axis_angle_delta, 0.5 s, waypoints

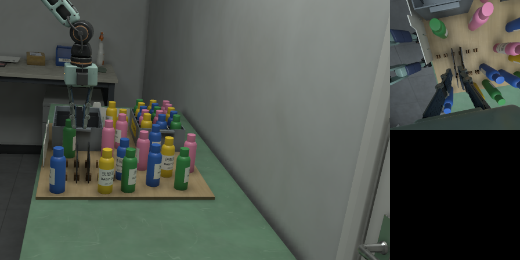R 430 -67 179, 1 1 -100, 99 11 1, 20. Base. Camera 425 -1547 609, 24 93 -28, 97 -22 11

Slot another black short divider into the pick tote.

position: -0.2 -2.4 -2.4; rotation: 0.00 -0.04 -1.00 5.5
base: 0.0 0.0 0.0
